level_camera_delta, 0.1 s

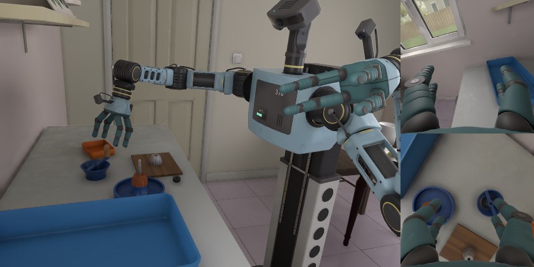R -268 330 893, -20 95 -26, -79 0 61, 91, tips 19 -53 131, 19 55 131, -19 55 132, -19 -54 131. L 178 71 418, -87 22 -43, -38 26 89, 112, tips 19 66 131, 19 -66 131, -19 -66 131, -19 66 131. Base. Camera 495, 2 31 95, 100 -7 0

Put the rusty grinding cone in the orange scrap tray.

R555500465501500499481t500511500i500489500m500489500r500511500 L500500500 B500500500
